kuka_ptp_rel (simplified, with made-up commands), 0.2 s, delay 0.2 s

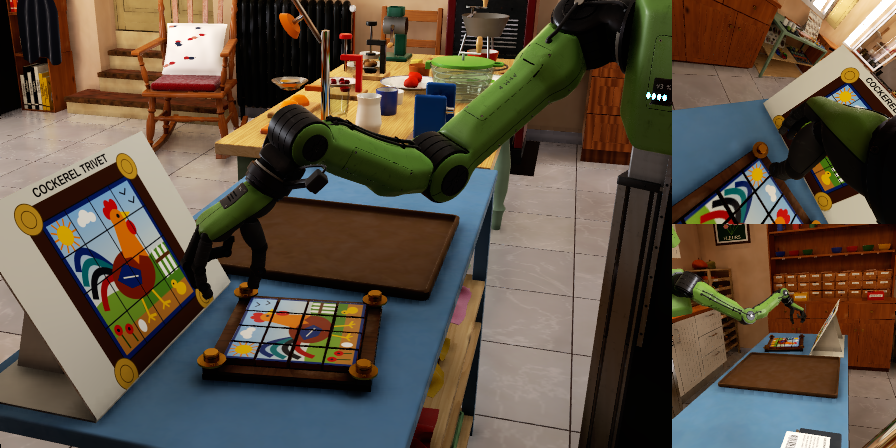R joints 47 19 68 -81 20, 686 -369 139, -1 -2 -100, 86 -50 0, 49, tips 15 15 124, 24 79 126, 6 79 125, -10 41 65. Torso joints 693. Base. Camera 1318 353 605, -71 -60 -37, -65 76 1

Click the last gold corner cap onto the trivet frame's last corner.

PTP_REL {A1 -0.68, A2 0.48, A3 5.02, A4 -3.90, A5 0.53}
SET_ring({ring_x 0.0, ring_y -0.8, ring_z 1.3})
